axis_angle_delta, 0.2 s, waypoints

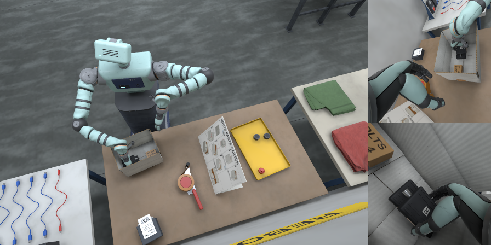R 543 -62 52, -22 -21 -95, 93 26 -27, 71, tips 13 -3 104, 18 81 106, 3 81 105. L 418 198 352, -16 6 -99, -91 37 17, 51, tips 13 -8 104, 18 -71 105, 3 -71 105. Base. Camera 965 312 1480, -43 2 -90, 8 100 -2

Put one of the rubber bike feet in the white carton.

right position: 0.0 -0.1 1.0; gripper: 7.1; thumb: 0.0 -0.1 0.0; index: 0.0 0.1 0.0; middle: 0.0 0.1 0.0
left position: 0.0 0.0 0.0; gripper: 5.1; thumb: 0.0 0.0 0.0; index: 0.0 -0.1 0.0; middle: 0.0 0.0 0.0
base: 0.0 0.0 0.0
